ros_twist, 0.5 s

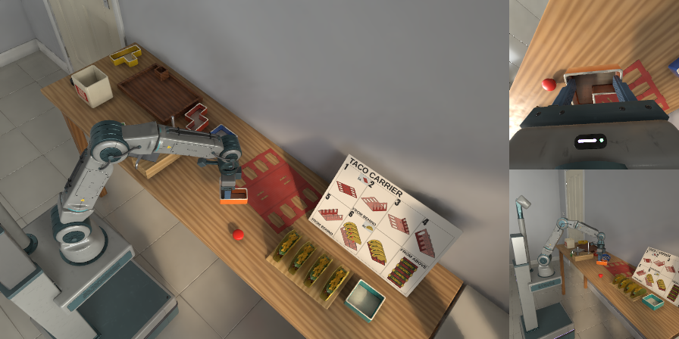R 495 -293 106, 0 1 -100, 74 67 0, 71. Base. Camera -130 -806 1300, 51 33 -80, 62 -78 7

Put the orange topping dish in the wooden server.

twist: {linear: {x: 0.000, y: 0.000, z: 0.000}, angular: {x: 0.00, y: 0.00, z: 0.00}}
gripper: {position: 0.076}
cmd_vel: {linear: {x: 0.006, y: 0.000}, angular: {z: 0.038}}
